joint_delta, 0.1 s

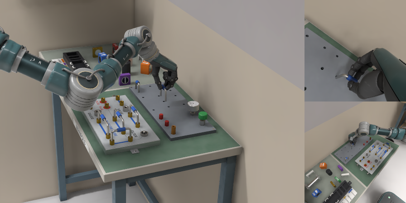R joints 60 27 -56 80 35 -75 44, 688 -94 74, -1 0 -100, 100 -2 -1, 7, tips 15 36 124, 24 58 125, 6 58 125, -10 40 60, -21 40 54. Torso joints 687. Base. Camera 8 -1581 840, 35 82 -45, 92 -38 2

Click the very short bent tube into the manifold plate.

R489527499612497433553493t501515495i498493497m500493497r500501497l500500498 B500500500
